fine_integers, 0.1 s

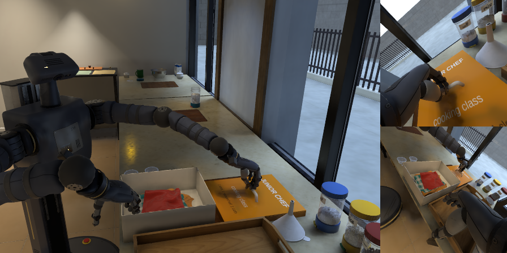R 552 -268 207, -20 7 -98, 34 94 -1, 83, tips 15 -2 125, 21 96 125, 4 96 125, -13 96 122, -28 96 107. L 818 247 71, 19 3 -98, -80 -58 -18, 0, tips 15 -42 123, 21 -54 124, 4 -56 124, -12 -54 121, -27 -54 109. Base. Camera 1010 -778 707, -39 85 -35, 91 42 1
55190,-26847,20728,-5052,-28848,-470,8335,1480,-245,12462,2121,9588,12537,388,9591,12548,-1289,9642,12185,-2772,9571,10671,81791,24717,7081,-26807,13815,-2422,0,1543,-4227,12262,2123,-5447,12392,441,-5614,12441,-1194,-5427,12123,-2739,-5413,10886,0,0,0

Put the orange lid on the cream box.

55221,-26832,20707,-5052,-28845,-466,8308,1487,-237,12466,2117,9609,12534,393,9634,12546,-1284,9664,12182,-2805,9736,10645,81834,24733,7017,-26807,13816,-2425,461,1543,-3526,12412,2123,-6046,12542,441,-6164,12541,-1294,-6077,12173,-2789,-6063,10986,-2,0,-6
